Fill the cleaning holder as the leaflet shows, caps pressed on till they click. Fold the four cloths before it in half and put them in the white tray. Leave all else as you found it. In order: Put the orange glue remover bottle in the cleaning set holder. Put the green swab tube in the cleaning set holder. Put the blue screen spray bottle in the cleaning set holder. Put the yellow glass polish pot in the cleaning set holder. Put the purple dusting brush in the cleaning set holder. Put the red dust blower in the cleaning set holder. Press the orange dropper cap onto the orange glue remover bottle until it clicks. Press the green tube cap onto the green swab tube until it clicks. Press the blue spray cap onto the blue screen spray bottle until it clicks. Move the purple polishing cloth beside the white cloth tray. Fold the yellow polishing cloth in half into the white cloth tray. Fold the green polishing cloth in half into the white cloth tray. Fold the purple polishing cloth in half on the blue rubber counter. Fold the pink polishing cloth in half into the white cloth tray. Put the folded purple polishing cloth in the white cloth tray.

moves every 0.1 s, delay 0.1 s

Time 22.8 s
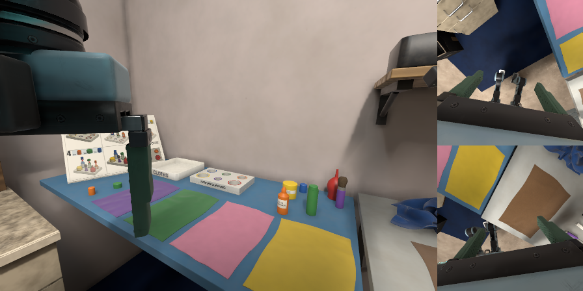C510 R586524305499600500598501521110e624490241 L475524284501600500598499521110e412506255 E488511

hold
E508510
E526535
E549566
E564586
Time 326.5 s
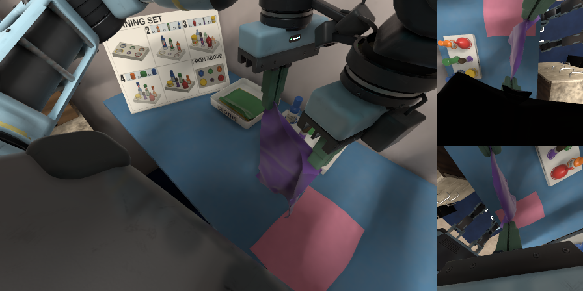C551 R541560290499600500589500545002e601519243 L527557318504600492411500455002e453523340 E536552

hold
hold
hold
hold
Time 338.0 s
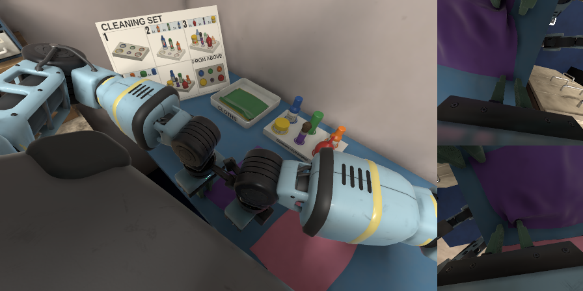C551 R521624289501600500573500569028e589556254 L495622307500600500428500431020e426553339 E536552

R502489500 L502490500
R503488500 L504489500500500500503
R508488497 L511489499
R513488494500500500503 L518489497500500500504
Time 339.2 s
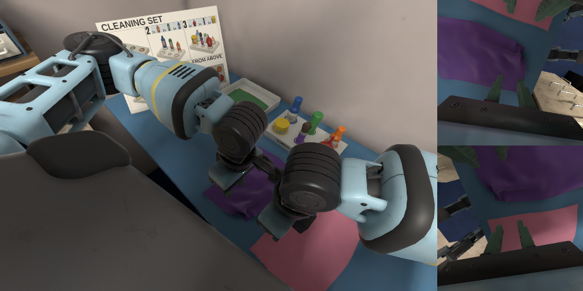C551 R535612283500600500573500569031e602549246 L514611304500600500428500431030e446549342 E536552

hold
R500500500
hold
hold
hold
L500500501
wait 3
R497500501 L500501502
R494501501 L500503505
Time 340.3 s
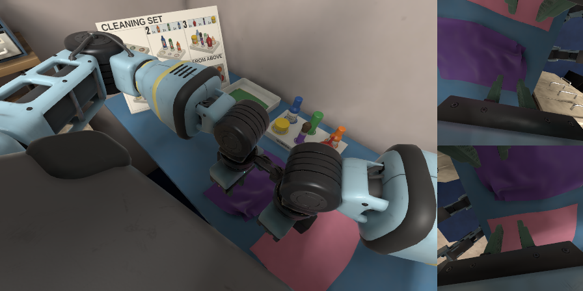C551 R535612283500600500573500569031e603549245 L514611304500600500428500431030e447549342 E536552

R489504502 L501505510
R484506503 L502507514
R479507504 L503509517
R477508504 L503510519
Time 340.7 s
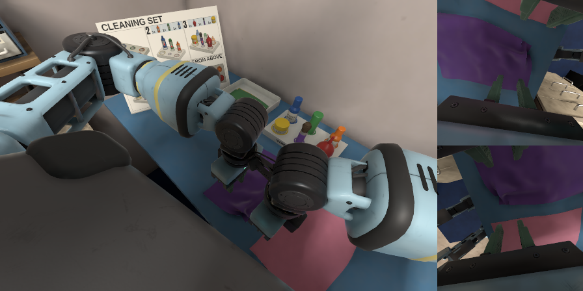C551 R531614284500600500573500569031e599550248 L514613308500600500427500431030e445550342 E536552

R478509504 L503510518
R481509504 L503510516
R485509503 L503510514
R488509502 L502510512
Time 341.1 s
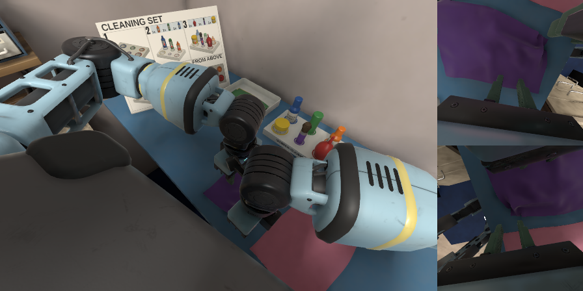C551 R522617285501600500573500569031e591553254 L516617315500600500428500431030e444552342 E536552

R492510501 L501510509
R495510501 L501510506
R498510501 L501509504
R499510500 L501507503
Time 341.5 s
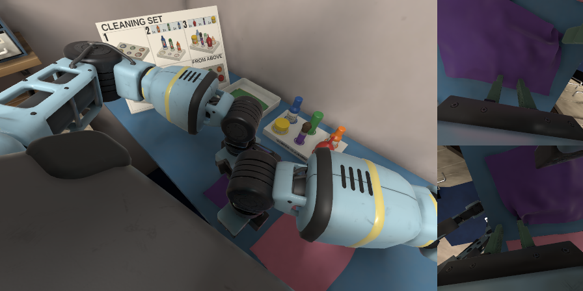C551 R518622286500600500573500569031e588556255 L517622319500600500428500431030e443554341 E536552

R499508500 L501506502
R500506500 L501505501
R500505500e501499500 L500505500
R500504500 L500504500
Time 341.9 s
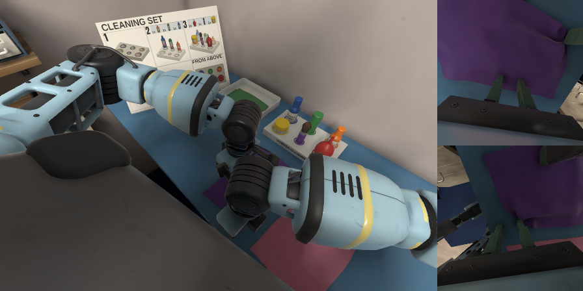C551 R517625286500600500573500569031e587558255 L517624320500600500428500431030e444555341 E536552

R500503500
L500503500
hold
hold
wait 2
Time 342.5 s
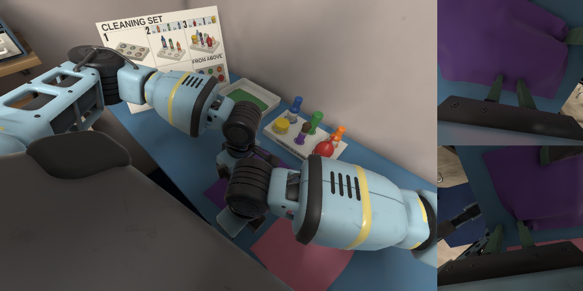C551 R517626286501600501573499569031e587557256 L517625321500600500428500431030e444555341 E536552

hold
R500503499
R500503497
R500503496499500501500
R500503495
R500503494
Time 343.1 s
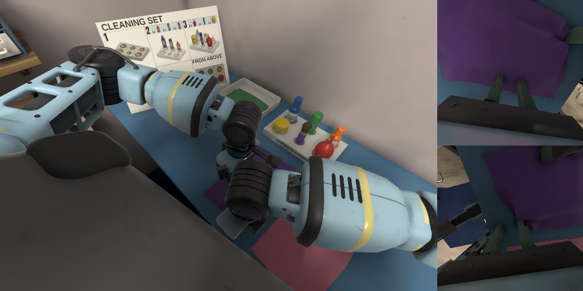C551 R517626285500600501573499569031e587558255 L517625321500600500428500431030e444555341 E536552

R500502494
R499502494
R499502494
R500502494
